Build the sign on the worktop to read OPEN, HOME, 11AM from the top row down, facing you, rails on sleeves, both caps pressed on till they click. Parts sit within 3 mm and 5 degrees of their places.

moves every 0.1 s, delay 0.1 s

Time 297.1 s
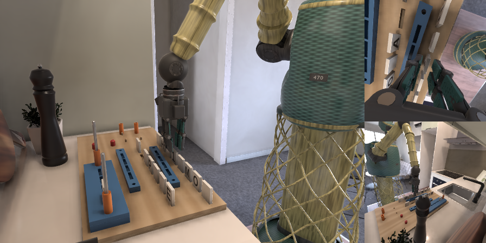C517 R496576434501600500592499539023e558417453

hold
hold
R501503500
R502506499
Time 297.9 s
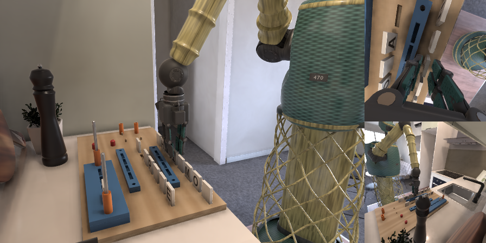C517 R496581434502600501592498539023e556420451

hold
R501502500
R501501500500500500477
hold
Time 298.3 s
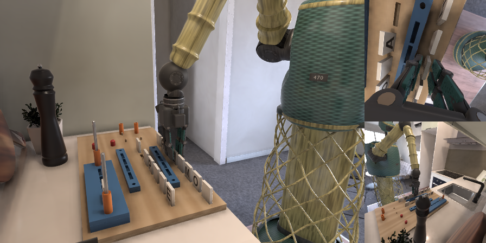C517 R497583434502600501592498539023e555420451

hold
hold
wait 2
R500497500
R500492500
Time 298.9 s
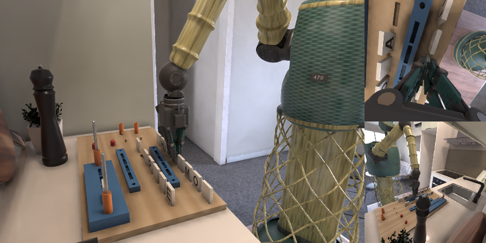C517 R496583434502600501592498539007e555420451

R500481500500499500500
R499471498500496500500
R494464493500486500500
R488464486500474500500
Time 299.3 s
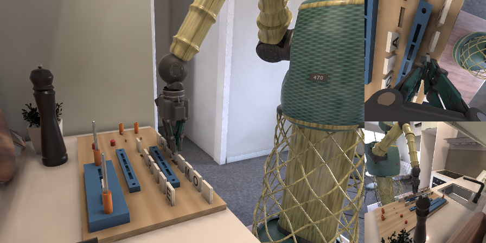C517 R496573433502600501590498544007e560414455

R482473480500463500500
R477484476500455500500
R475493473500451500500
R476499473500450500500
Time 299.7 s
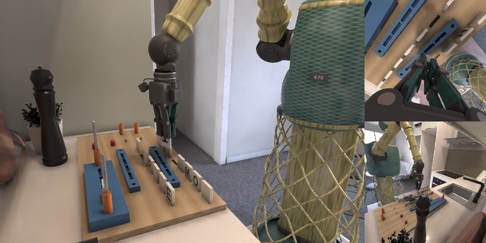C517 R487563424501600501551498586007e552411462

R476501473500449500500
R477501473499449500500
R477500472499449500500
R477500473499449500500
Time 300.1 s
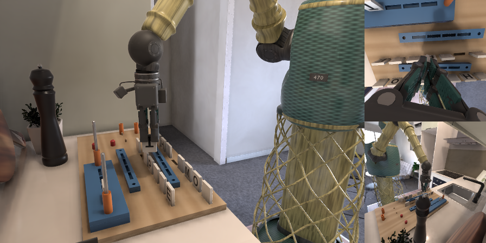C517 R477563412501600501477499597007e536417468

R477500473499449500500
R477501473499449500500
R477501473499449500500
R477501473499449500500
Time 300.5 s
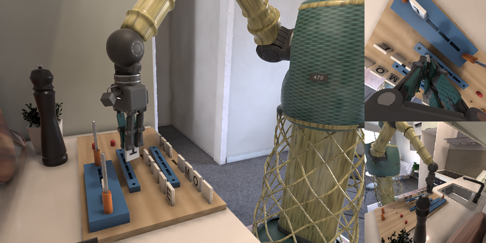C517 R467563400502600501416501555007e520427473

R478504473499450500500
R479508474499451500500
R482515478499458501500
R486520483499468501500
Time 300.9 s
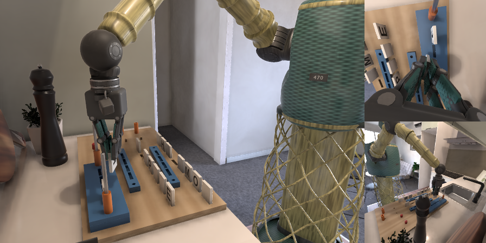C517 R457565389502600501401502485007e508442474

R493518490500481500500
R498511495500492500500
R501504499
R502501500
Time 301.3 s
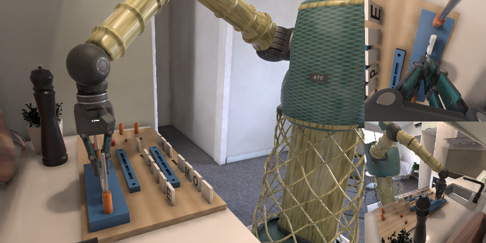C517 R454571385502600501408502461007e506449472

hold
R500501500500500500500
R500501500
R501502500
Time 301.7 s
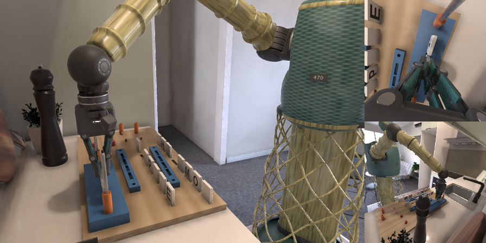C517 R454571386501600501408502461007e506449472

R501504500
R501505500
R500505499
R500504499
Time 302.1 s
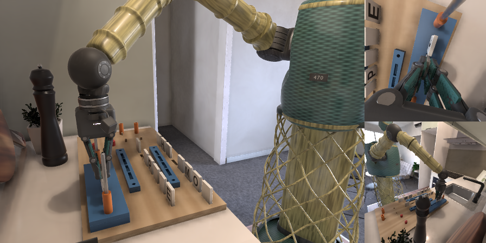C517 R454573386501600501408502461007e505450472

R501504500
R501504500
R501505500
R500507500
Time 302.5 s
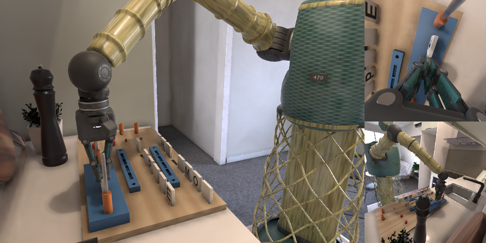C517 R454574385501600501408501461007e505450472

R500508500501500499500
R500501499500500500500
hold
hold
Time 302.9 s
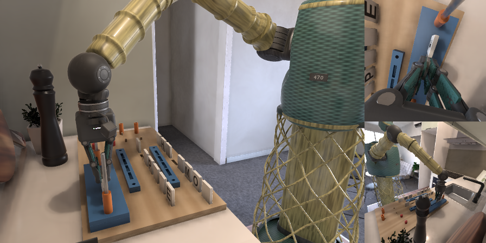C517 R454575385502600501408502461007e505451472

R501498500500500500500
R501499500500500500500
hold
hold
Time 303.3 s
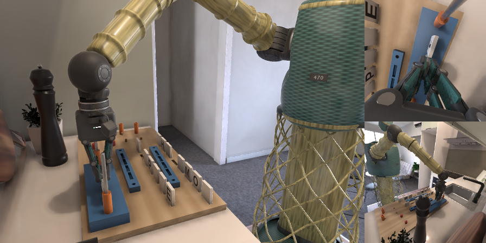C517 R454575385501600501408502461007e505450471

R501498500
R501496500500500501500
hold
R501501500
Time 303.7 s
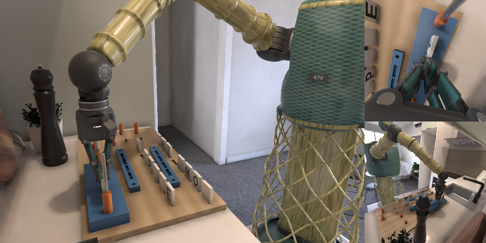C517 R454574385501600501408501461007e506450471

R500505500
R500506500
R500506500
R501505500
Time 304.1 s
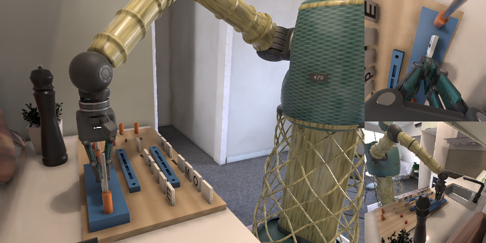C517 R454575385501600501408501461007e506451471

R501503500
hold
hold
R500500500500500500516
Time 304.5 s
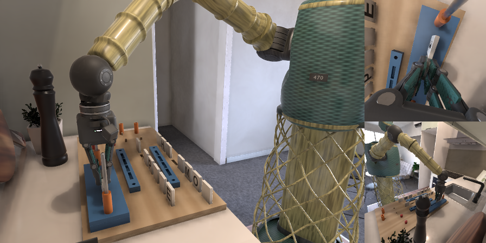C517 R454576385501600501408501461007e505451471

hold
hold
hold
hold
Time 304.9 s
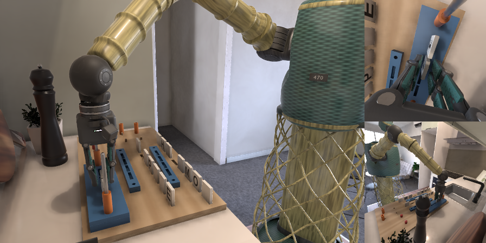C517 R454576385501600501408501461023e505451471

R501498500
R501495500
R501487501
R501479502
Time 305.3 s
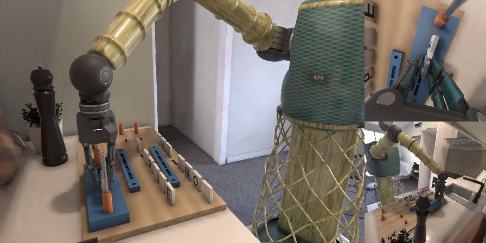C517 R454575386501600501408501461023e506449472

R504476508
R508479517
R513486530
R518494541
